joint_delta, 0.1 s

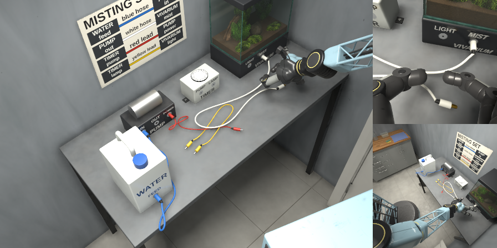R joints 55 92 46 81 -33 -4 36, 893 -220 79, 71 26 -66, 41 -91 9, 24, tips 0 -24 158, 30 125 157, 0 22 160, -30 124 157. Torso joints 782. Camera -18 392 1106, 61 -17 -78, -36 -93 -8

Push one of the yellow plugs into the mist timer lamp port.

R552523558539433609427500t500500500i500500500m500500500r500500500
